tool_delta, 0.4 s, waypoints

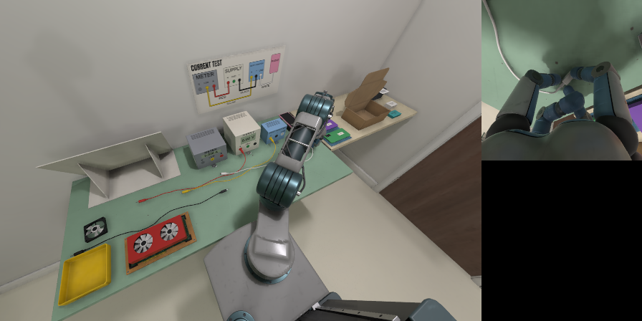R 398 712 672, 5 100 -8, 86 0 51, 14, tips 0 -16 158, 35 0 157, 0 18 158, 24 0 98. Base. Head -28 51. Camera 737, 0 78 62, 100 0 0

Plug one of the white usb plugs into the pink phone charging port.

R500499502500499500486t500509498i501500500m500487497r500500501 B500500500 E501500
